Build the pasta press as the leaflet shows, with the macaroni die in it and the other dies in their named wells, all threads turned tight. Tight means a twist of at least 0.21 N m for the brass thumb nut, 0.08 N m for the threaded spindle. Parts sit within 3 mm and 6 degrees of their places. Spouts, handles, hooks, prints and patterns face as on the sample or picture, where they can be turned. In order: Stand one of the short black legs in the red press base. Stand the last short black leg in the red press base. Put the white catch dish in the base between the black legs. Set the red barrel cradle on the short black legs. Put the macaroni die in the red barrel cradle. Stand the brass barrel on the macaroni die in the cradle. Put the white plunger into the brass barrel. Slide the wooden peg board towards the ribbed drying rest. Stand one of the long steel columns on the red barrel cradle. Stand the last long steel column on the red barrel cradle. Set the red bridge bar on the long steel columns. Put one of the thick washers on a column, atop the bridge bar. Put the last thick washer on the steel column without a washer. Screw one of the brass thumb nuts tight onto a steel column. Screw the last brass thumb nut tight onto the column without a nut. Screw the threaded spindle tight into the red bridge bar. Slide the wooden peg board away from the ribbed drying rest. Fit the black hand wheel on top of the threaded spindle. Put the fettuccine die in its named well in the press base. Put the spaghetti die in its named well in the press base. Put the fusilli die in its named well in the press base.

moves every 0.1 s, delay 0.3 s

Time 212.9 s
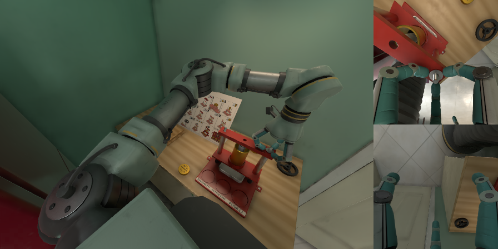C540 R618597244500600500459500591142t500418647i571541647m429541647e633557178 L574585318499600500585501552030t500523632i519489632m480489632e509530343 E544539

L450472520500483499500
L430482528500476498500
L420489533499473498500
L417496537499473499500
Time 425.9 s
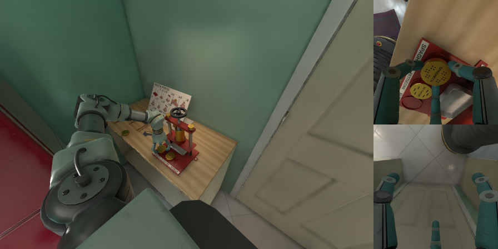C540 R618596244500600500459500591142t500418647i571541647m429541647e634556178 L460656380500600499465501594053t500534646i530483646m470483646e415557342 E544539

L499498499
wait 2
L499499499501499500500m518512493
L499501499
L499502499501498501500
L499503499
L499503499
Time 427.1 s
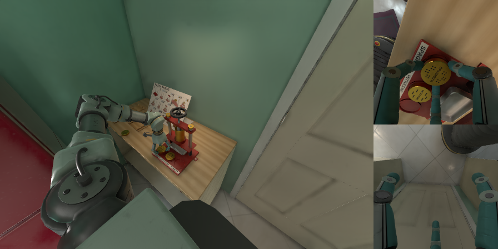C540 R618597244500600500459500591142t500418647i571541647m429541647e634556178 L459658380499600500464499593053t500534646i530483646m470483646e416558343 E544539

L500497499
hold
hold
hold
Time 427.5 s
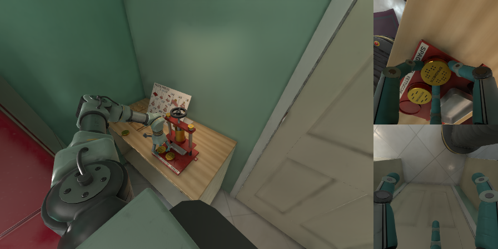C540 R618597244500600500459500591142t500418647i571541647m429541647e634556178 L459659380499600500464499593053t500535646i530483645m470483646e416558343 E544539

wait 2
L500498498t500486496i484511494m516510494
Lt500494498i493505498m507504498
Lt500501500i501500500m499500500
Lt500502500i501499500m498499500
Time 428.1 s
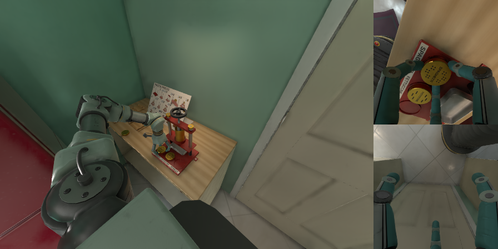C540 R618597244500600500459500591142t500418647i571541647m429541647e634556178 L459659380499600500464499593053t500535646i530483646m470483646e416558343 E544539

L501498499t500502500i502498500m497498500
Lt500503500i503498500m496497500
Lt500509500i508495500m491494500
L500499499
Li506496501m494496501
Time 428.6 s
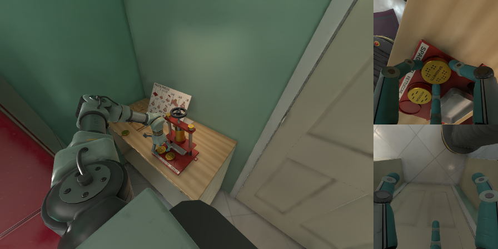C540 R618596244500600500459500591142t500418647i571541647m429541647e634556178 L459659380499600500464499593058t500537646i532482646m468483646e416558343 E544539

hold
L499497499
L499486499t500501500
L498470500
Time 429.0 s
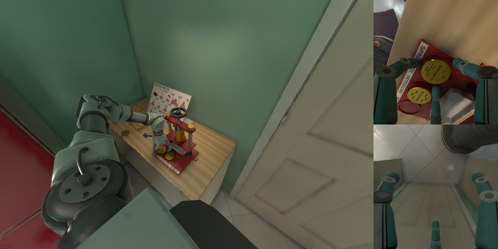C540 R618597244500600500459500591142t500418647i571541647m429541647e634556178 L459659380499600500464499593075t500546646i539478646m460477646e416558343 E544539

L489453508500492499500
L476442518500481499500
L460447530500471499500
L447461540500464500500
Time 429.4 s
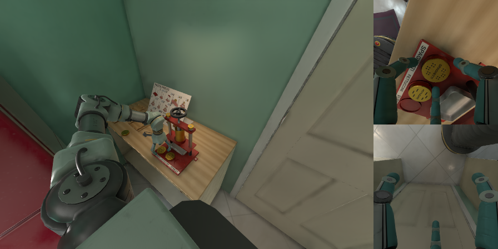C540 R618597244500600500459500591142t500418647i571541647m429541647e634556178 L459656380499600500464499593078t500547646i540477647m459477647e415557342 E544539

L441486545499461500500
L441510546499460500500
L450525539500465500500
L461529530501472500500
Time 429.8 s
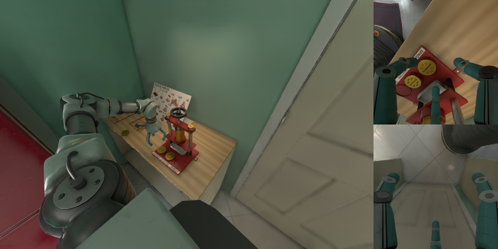C540 R618597244500600500459500591142t500418647i571541647m429541647e634556178 L449640389500600500441500581078t500547646i540477647m459477647e408554338 E544539

L475521518501481501500
L486511509
hold
L498500500501499500500
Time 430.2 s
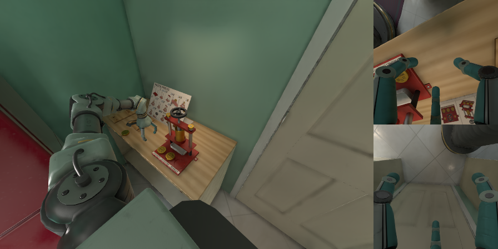C540 R618597244500600500459500591142t500418647i571541647m429541647e634556178 L432646402501600499415501552078t500547646i540477647m459477647e413556341 E544539

hold
hold
hold
B498505500
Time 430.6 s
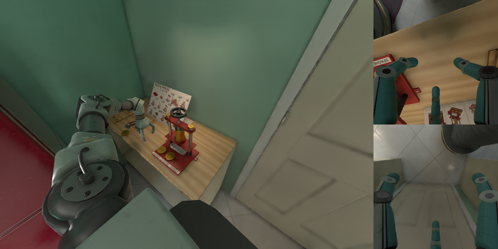C540 R618596244500600500459500591142t500418647i571541647m429541647e634556178 L429649404500600499410500544078t500547646i540477647m459477647e416558343 E544539

B494515500
B490528500
B486540500
B482549500
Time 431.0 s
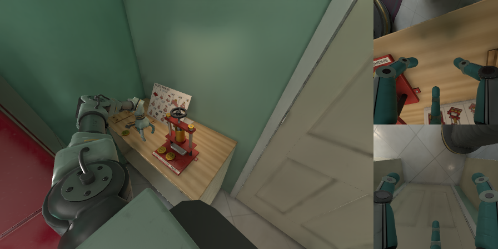C540 R618597244500600500459500591142t500418647i571541647m429541647e633556178 L428648405500600500410500544078t500547646i540477647m459477647e415558343 E544539

B480554500
B479556499
B479555499
B481551500
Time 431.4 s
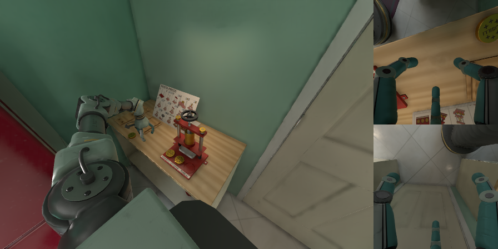C540 R617596244500600500459500591142t500418647i571541647m429541647e636556178 L428649405500600500410500544078t500547646i540477647m459477647e417558342 E544539

B484544500
B488534500
B492522500
B496510500
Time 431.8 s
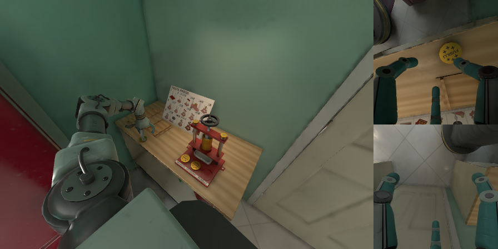C540 R619596244500600500459500591142t500418647i571541647m429541647e637556177 L430649404501600500410501544078t500547646i540477647m459477647e419558341 E544539

hold
hold
hold
hold
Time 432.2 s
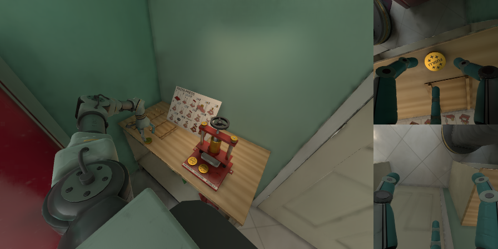C540 R619596243500600499459501591142t500418647i571541647m429541647e635556176 L430649404501600500410501544078t500547646i540477647m459477647e417558342 E544539

hold
hold
hold
hold
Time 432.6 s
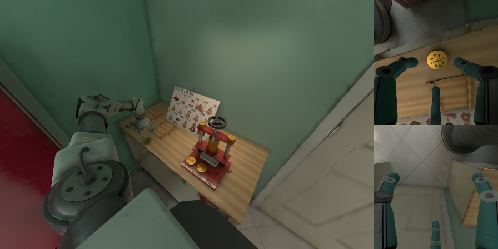C540 R618597244500600500459500591142t500418647i571541647m429541647e633556178 L429649405500600500410500544078t500547646i540477647m459477647e415558343 E544539

hold
hold
hold
hold
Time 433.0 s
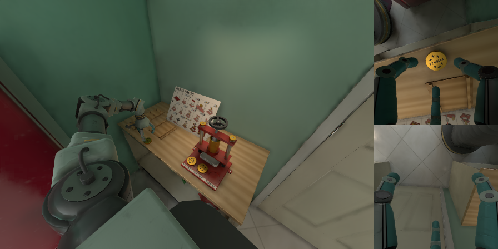C540 R618596244500600500459500591142t500418647i571541647m429541647e634556178 L429649405500600500410500544078t500547646i540477647m459477647e415558343 E544539

L500498498501509500500
L500497498502520499500
L499496498503534499500
L498497497504544499500
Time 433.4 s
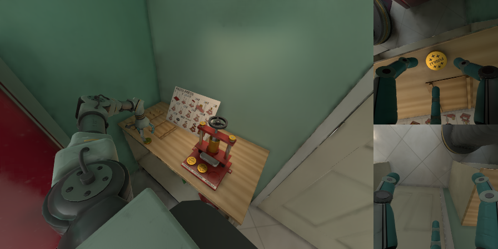C540 R618596244500600500459500591142t500418647i571541647m429541647e634556178 L429649405500600500410500544078t500547646i540477647m459477647e415558343 E544539

L499501498505548500500
L499507498505546500500
L500515499503533500500
L500520499
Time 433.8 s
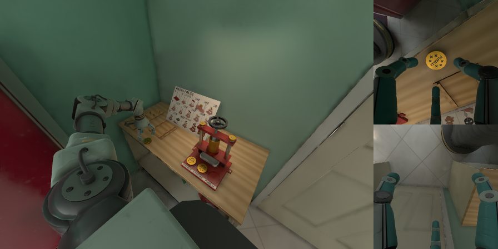C540 R618597244500600500459500591142t500418647i571541647m429541647e634556178 L429649404502600503432499573078t500547646i540477647m459477647e413558341 E544539

L501517500501508500500
hold
hold
hold
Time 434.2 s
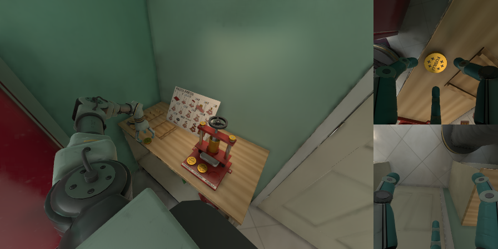C540 R618597244500600500459500591142t500418647i571541647m429541647e634556178 L429654405503600505461497592078t500547646i540477647m459477647e413559341 E544539

hold
hold
L499506498t500497500i497502500m503502500
L499514498t500496500i494503499m506503499
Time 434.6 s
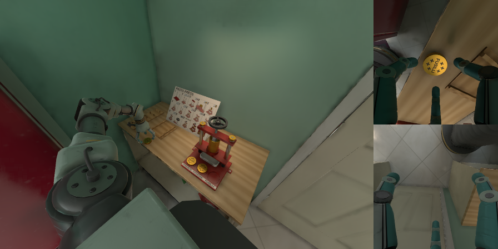C540 R618597244500600500459500591142t500418647i571541647m429541647e634556178 L429656405503600505463496593078t500547646i540477647m459477647e415560342 E544539

L500519498t500497500i498501500m503501500
L500518499t500494500i493504499m507504499
L501512499t500500501i501500500m499500500
L500506499t500501500
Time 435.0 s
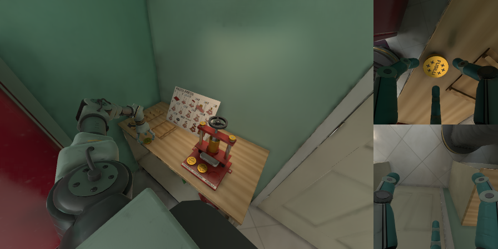C540 R618597244500600500459500591142t500418647i571541647m429541647e634556178 L428658405503600505462496593071t500544646i537478646m462478646e415561342 E544539

hold
hold
hold
hold
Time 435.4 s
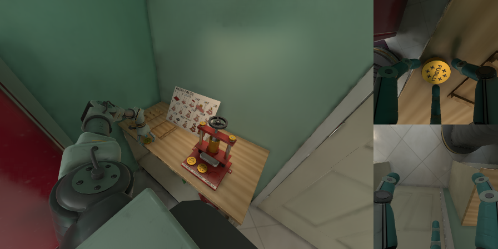C540 R618597244500600500459500591142t500418647i571541647m429541647e634556178 L429663405503600505462496593069t500543647i536479646m463479646e418564343 E544539

Lt500492500i493504500m507504500
Lt500488500i490506500m510505500
Lt500492500i494503500m507503500
Lt500499499i495503498m503501499
Lt500499499i493504498m504503499
Lt500493498i487507497m509506498
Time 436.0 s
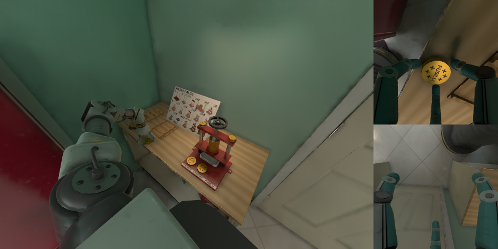C540 R618597244500600500459500591142t500418647i571541647m429541647e634556178 L428663405503600505462496593061t500538647i535480647m467481646e418564343 E544539

L501490498t500491499i489507498m510506498
L502474497t500491498i489507497m511506497
L515464489t500490497i488507496m512506496
L535462476500502500500t500490497i486508496m513507496
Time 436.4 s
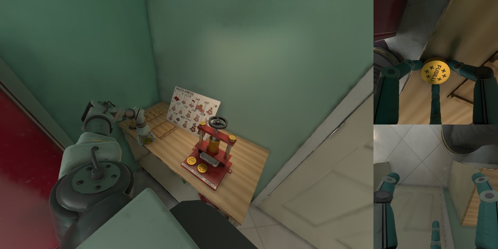C540 R618597244500600500459500591142t500418647i571541647m429541647e634556178 L429663405503600505462496593055t500536646i531482646m470482646e418564344 E544539

L555468464500503500500t500489497i485508495m514508495
L567475456500504500500t500488497i484509495m515509495
L573481453500504500500t500487496i483510494m516509494
L575485451500504500500i482511493m517510494
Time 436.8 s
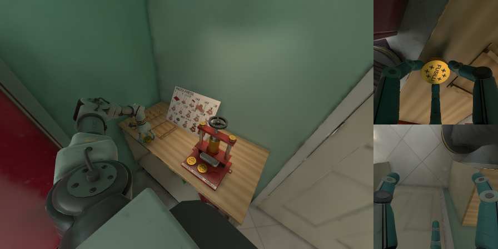C540 R618596244500600500459500591142t500418647i571541647m429541647e634556178 L433655402503600505463496593054t500535646i530483646m470482646e413559341 E544539

L576489451500504500500t500486495i481511492m518510493e517498513
L576491450500504500500t500485495i480512492m519511492e525499517
R500499498 L575494450500504500500t500484495i479512492m520511492e533500521
L575495449500504500500t500483494i478513491m521512491
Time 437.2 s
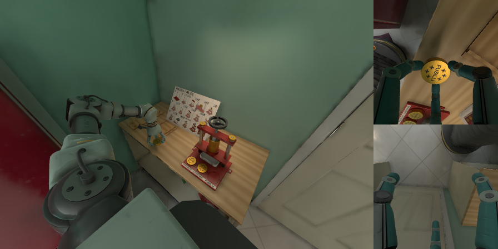C540 R618597244500600500459500591142t500418647i571541647m429541647e634556178 L454649388503600505467496594053t500535646i530483646m470483646e410557339 E544539

L575497449500504499500
L576498449499504499500
L576499449499504499500e562507525
L576500450499504500500
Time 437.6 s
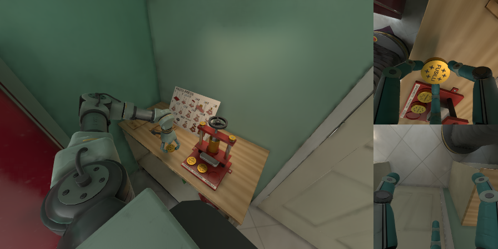C540 R618597244500600500459500591142t500418647i571541647m429541647e634556178 L478648373503600505471496596053t500534646i530483646m471483646e419557345 E544539

L575501450500504500500
L575502450500504500500
L574503449500504499500
L574503450500504499500
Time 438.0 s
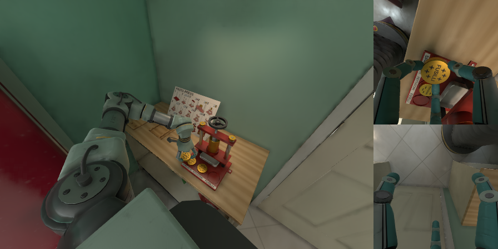C540 R618597244500600500459500591142t500418647i571541647m429541647e634556178 L503648357503600504475496597053t500534646i530483646m471483646e437559353 E544539

L563508457e574515498
L545517469t500484495m521511492
L525520482500501500500
L510515491
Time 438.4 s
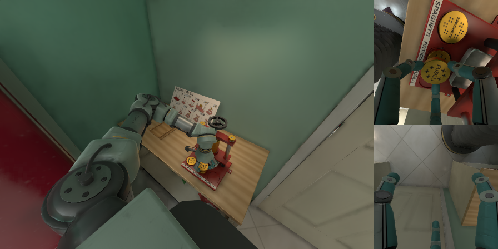C540 R618597244500600500459500591142t500418647i571541647m429541647e633556178 L526649342503600504480496598053t500534646i530483646m471483646e461564356 E544539

hold
hold
hold
hold
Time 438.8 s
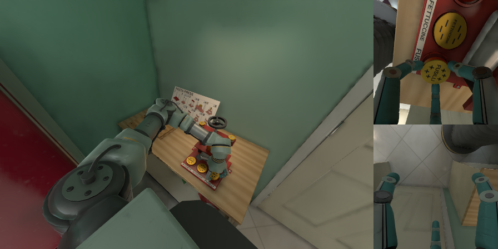C540 R618597244500600500459500591142t500418647i571541647m429541647e633556178 L538655334503600504481496598053t500534646i530483646m471483646e475569355 E544539

hold
hold
L499498500
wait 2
L498499500
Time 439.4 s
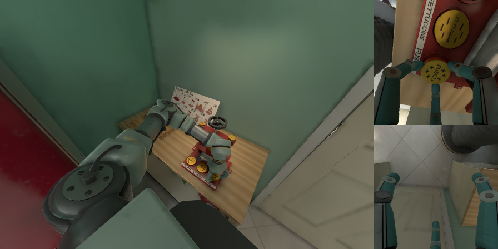C540 R618597244500600500459500591142t500418647i571541647m429541647e633556178 L538656334503600504481496598053t500534646i530483646m471483646e476569355 E544539

L498501500501501500500
L498503500
L499504500
L499504500
L499504500
L499503500
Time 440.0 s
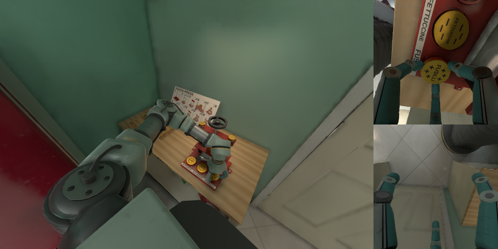C540 R618597244500600500459500591142t500418647i571541647m429541647e633556178 L538657334503600505482496598053t500534646i530483646m471483646e475569355 E544539

L499503499
L499502499
hold
L499498499
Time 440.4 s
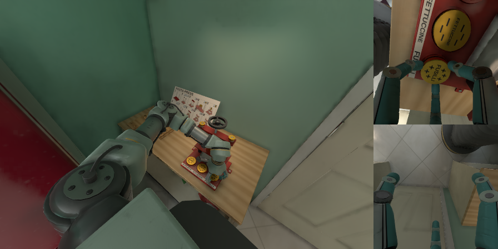C540 R618597244500600500459500591142t500418647i571541647m429541647e633556178 L538658335503600505482496598053t500534646i530483646m471483646e476571355 E544539

hold
hold
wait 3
L499499500500500500500t500489497i485509495m515507495
Lt500497499i496502499m504502499
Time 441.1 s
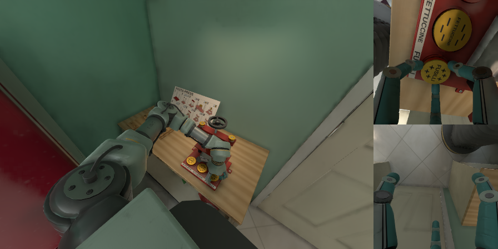C540 R618597244500600500459500591142t500418647i571541647m429541647e633556178 L538659334503600505482496598053t500534646i530483646m471483646e476571355 E544539

Lt500501500i501500500m499500500
Lt500502500i502499500m498499500
Lt500503500i503498500m498498500
L499499499t500506500i505497500m495497500
Lt500506500i505497500m495497500
hold
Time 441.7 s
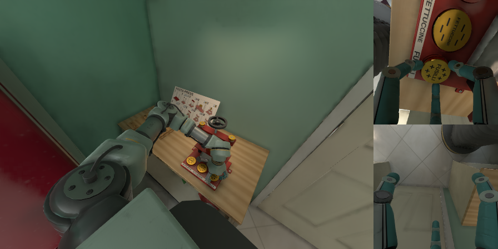C540 R618597244500600500459500591142t500418647i571541647m429541647e633556178 L538659335503600505482496598056t500536646i531482646m469482646e476571355 E544539

hold
hold
L499494499
L498480499
